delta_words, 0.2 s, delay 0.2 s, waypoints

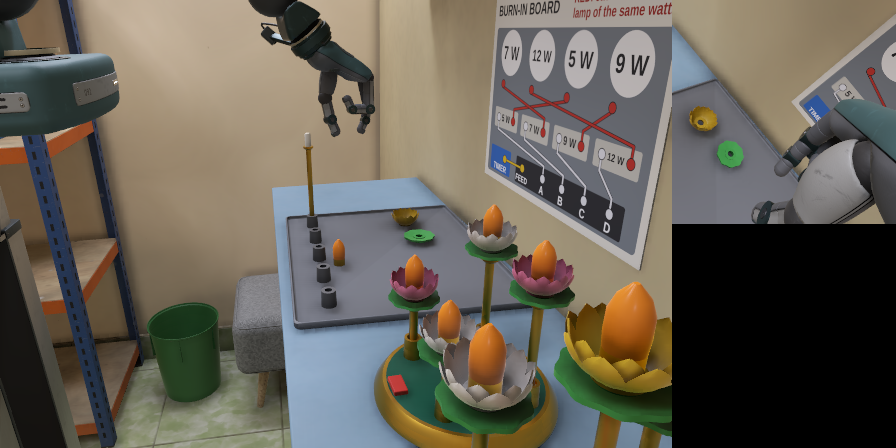R 15 153 841, 0 100 -1, 95 0 32, 16, tips 15 25 125, 16 69 126, 7 43 74. Base. Camera 1193, -1 36 93, 100 3 0

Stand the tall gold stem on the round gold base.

R left 46 down 1 away 95 tipaway 1 ccw 13 open 1t500500500i501499500m500501500 B501500501
